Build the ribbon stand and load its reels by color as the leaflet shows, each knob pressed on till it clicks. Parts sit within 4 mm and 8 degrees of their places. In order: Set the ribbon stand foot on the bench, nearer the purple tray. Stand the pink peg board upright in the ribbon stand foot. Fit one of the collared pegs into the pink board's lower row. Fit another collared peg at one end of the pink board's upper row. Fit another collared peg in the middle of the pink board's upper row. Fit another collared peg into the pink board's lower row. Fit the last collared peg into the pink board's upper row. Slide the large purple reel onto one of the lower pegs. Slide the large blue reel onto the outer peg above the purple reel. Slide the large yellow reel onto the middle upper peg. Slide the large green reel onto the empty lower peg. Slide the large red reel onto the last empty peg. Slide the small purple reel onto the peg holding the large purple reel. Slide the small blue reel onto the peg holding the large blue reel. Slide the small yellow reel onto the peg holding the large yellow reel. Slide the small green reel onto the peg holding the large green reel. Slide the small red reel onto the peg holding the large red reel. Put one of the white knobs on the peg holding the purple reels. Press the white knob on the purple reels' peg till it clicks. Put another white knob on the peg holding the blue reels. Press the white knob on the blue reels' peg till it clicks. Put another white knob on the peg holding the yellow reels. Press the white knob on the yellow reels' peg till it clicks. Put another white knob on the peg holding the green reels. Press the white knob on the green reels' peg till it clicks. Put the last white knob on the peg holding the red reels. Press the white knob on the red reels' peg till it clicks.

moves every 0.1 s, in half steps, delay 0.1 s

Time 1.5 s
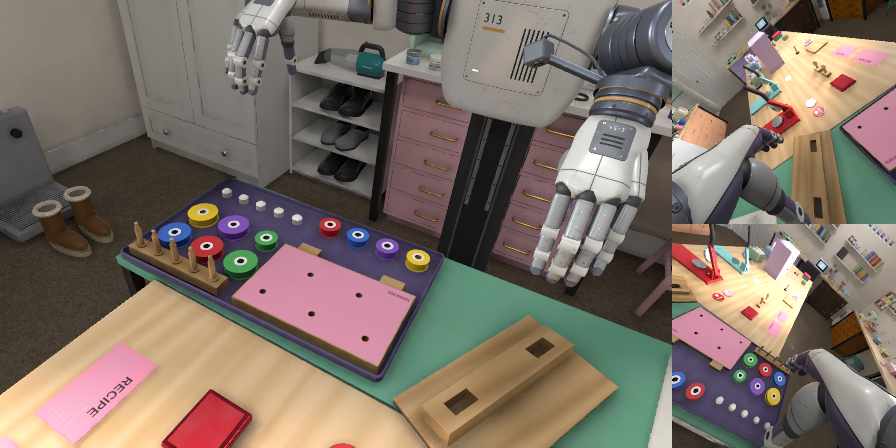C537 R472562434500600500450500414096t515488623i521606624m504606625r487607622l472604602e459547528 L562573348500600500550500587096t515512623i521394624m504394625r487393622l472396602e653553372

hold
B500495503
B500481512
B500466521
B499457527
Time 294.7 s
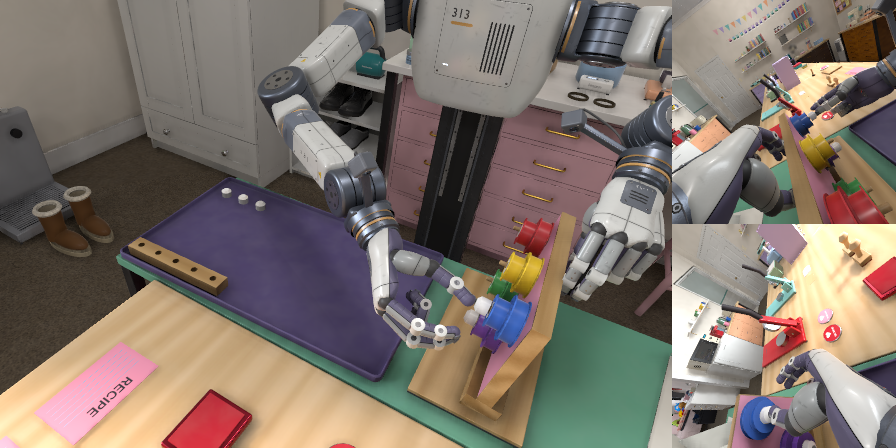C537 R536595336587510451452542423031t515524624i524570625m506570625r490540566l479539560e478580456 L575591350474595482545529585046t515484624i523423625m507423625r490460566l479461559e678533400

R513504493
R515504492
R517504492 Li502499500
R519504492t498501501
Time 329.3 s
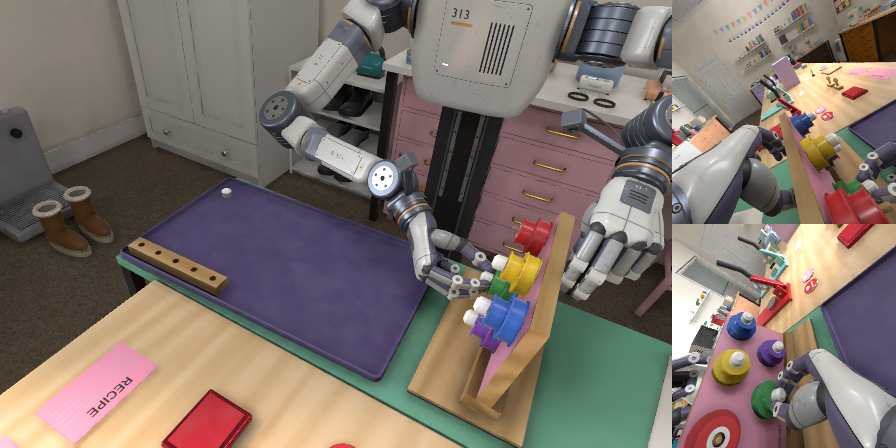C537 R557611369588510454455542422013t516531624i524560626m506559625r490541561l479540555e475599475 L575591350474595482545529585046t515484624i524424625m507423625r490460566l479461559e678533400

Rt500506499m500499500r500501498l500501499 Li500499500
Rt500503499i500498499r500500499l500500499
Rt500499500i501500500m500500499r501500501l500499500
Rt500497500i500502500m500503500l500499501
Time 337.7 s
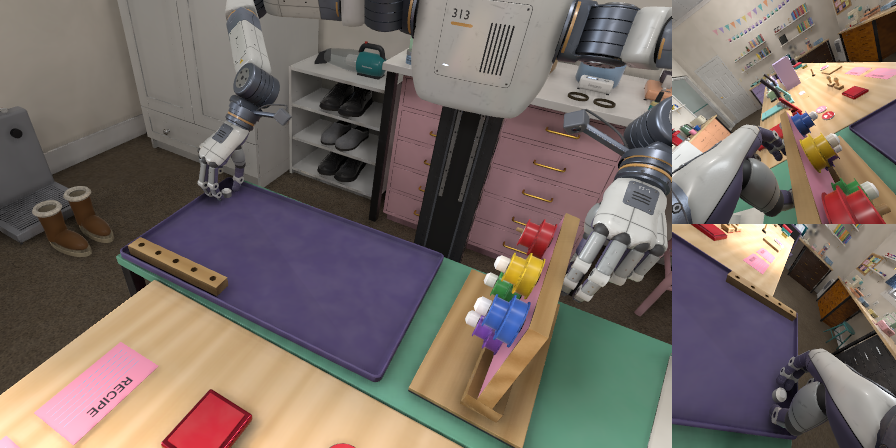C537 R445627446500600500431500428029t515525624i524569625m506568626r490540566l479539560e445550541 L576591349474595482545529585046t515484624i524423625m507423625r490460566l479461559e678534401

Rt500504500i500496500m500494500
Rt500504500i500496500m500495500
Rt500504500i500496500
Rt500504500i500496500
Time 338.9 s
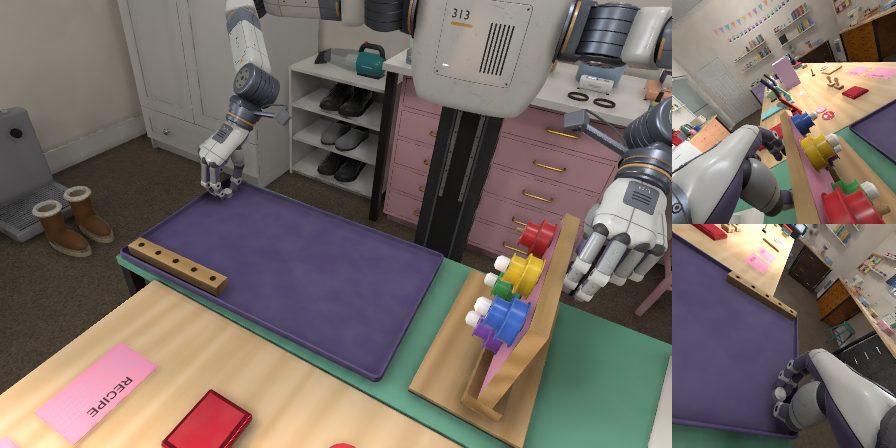C537 R445627446500600500431500428012t515532624i523561625m506559625r490540561l479540556e445550541 L576591349474595482545529585046t515484624i524423625m507423625r490460566l479461559e678534401

R501454498500500498500
R514436491496500493500r500501497l500501498
R532434480493502487500
R558448466491502478500l500501498
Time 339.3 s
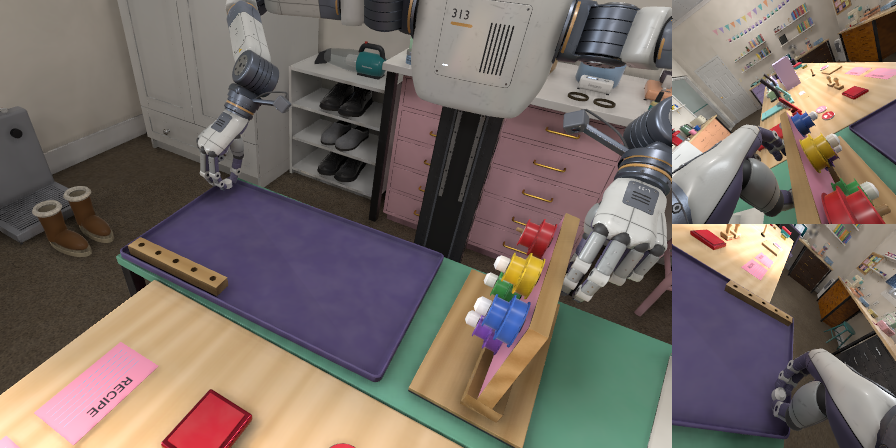C537 R446619445502600499431501428012t515532624i523561625m506558625r490540559l479540554e445549543 L576591349474595482545529585046t515484624i524423625m507423625r490460566l479461559e678534401

R578464455486504468500r499501498l500501498e489496472 Li500500501
R589472449484504465500e489496463
R589474449484504465500e489496461
R589476449483504463500r500502499
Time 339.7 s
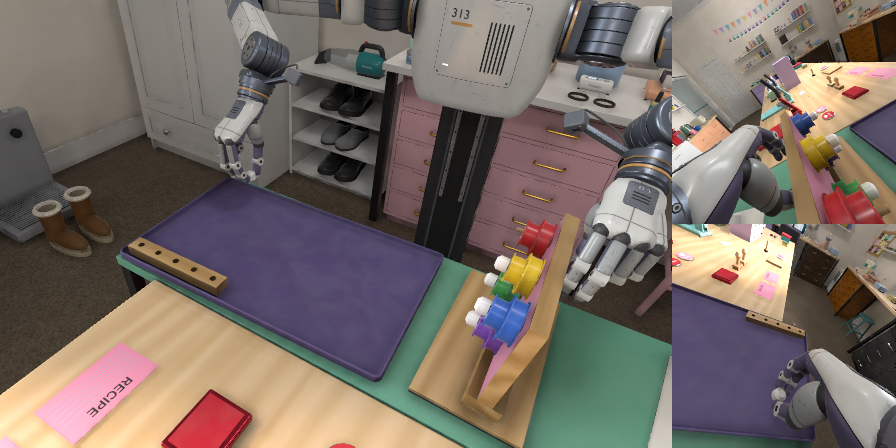C537 R461610436521597489430508429012t515532624i523561625m506558625r490541556l478541551e444548538 L576591349474595482545529585046t515484624i524423626m507423625r490460566l479461559e678533401

R591478448483504463500
R591478448483504463500 Li499500499
R591478448483504463500
R591478448483504463500
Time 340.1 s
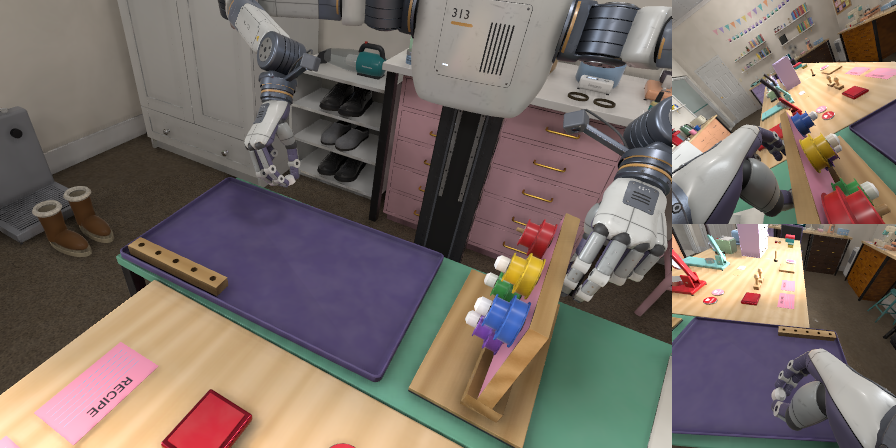C537 R481605425545586478431518430012t515532624i523561625m506558625r490543555l478542551e442549529 L576591349474595482545529585046t515484624i524423626m507423625r490460566l479461559e678534401

R591478448484504465500
R591478448484504465500e498512439
R591478448483504463500 Li501500500
R591478448483504463500
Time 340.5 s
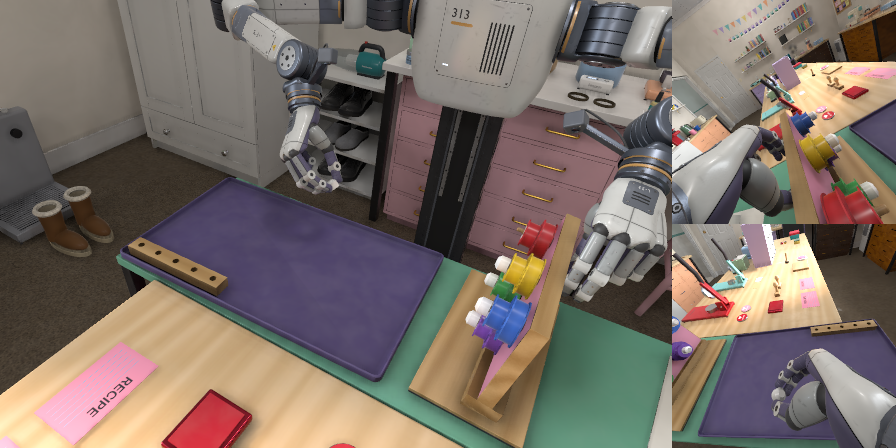C537 R501600414565569467435527429012t515532624i523561625m506558625r490543555l478542551e441552517 L576591349474595482545529585046t515484624i523423625m507423625r490460566l479461559e678533401

R591480448483504463500
R593480448483504463500
R591480448484504465500
R593480448484504465500e531568429
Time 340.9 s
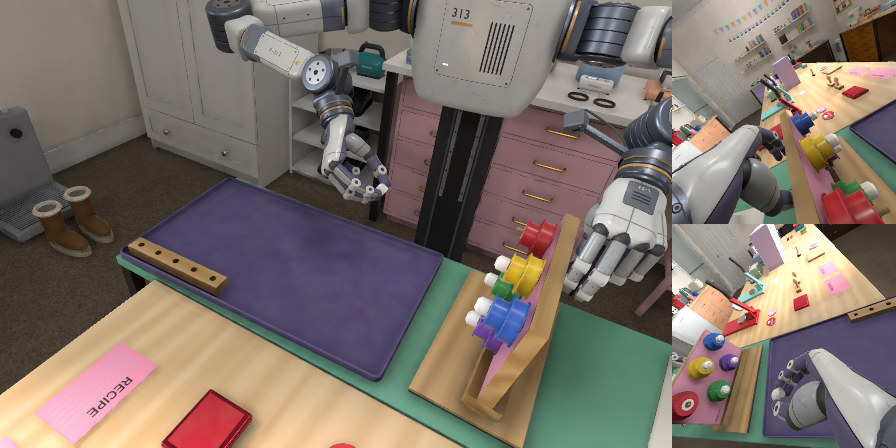C537 R521594403579545458441535427012t515532624i523561625m506558625r490543555l478542551e443560503 L576591349474595482545529585046t515484624i524423625m507423625r490460566l479461559e678533401

R595480447484504465500
R593484448484504467500e559604437
R589492451487504470500t499506498e576624447
R578504455491504479500e577604453
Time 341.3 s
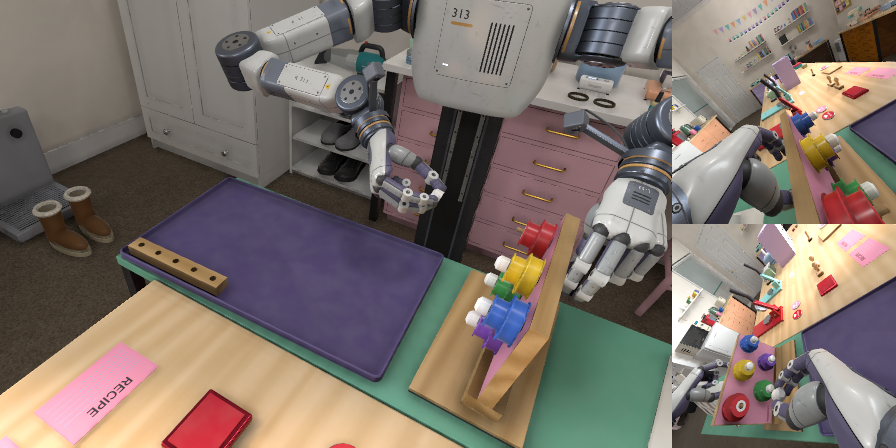C537 R541589392586520453449540424012t515532624i523561625m506558625r490543555l478542551e452577489 L576591349474595482545529585046t515484624i524423625m507423625r490460566l479461559e678534401

R569514461495504489500e574580458
R552516469e563560471 Li500499500
R536516479e547542481
R518508490
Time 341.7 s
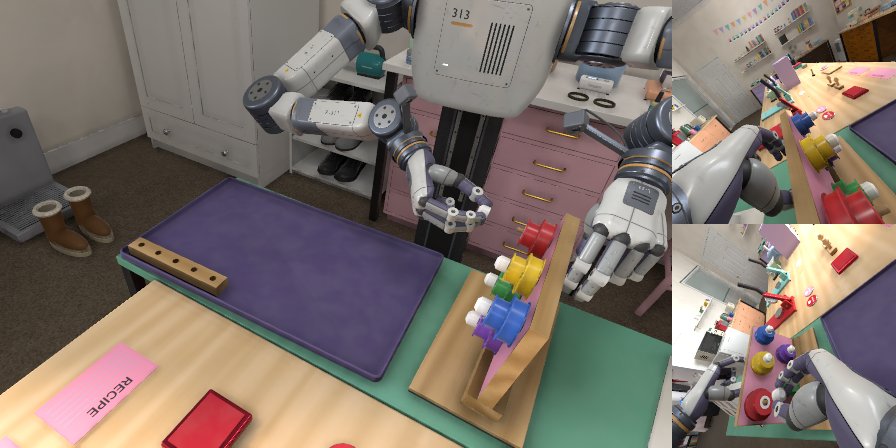C537 R556591383587509451452542423012t514532624i523561625m506558625r490543555l478542551e467595480 L576591349474595482545529585046t515484624i524423625m507423625r490460566l479461559e678534401

hold
R500500500
hold
hold
Li501500500
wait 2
